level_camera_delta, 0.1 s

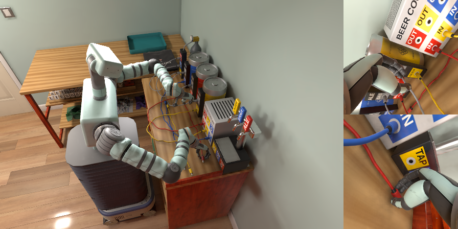R 178 1100 696, 7 94 -33, 100 -7 3, 20, tips 12 23 104, 19 55 105, 5 56 105. L 91 927 990, -1 95 32, -98 6 -21, 20, tips 12 -23 104, 20 -55 105, 5 -56 105. Base. Camera 1114, -1 72 69, 100 1 0

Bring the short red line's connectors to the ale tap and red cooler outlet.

R500502500500500500499t501503500i500499500m500499500 L501500500500500500501t500500500i500499500m500499500 B500500500
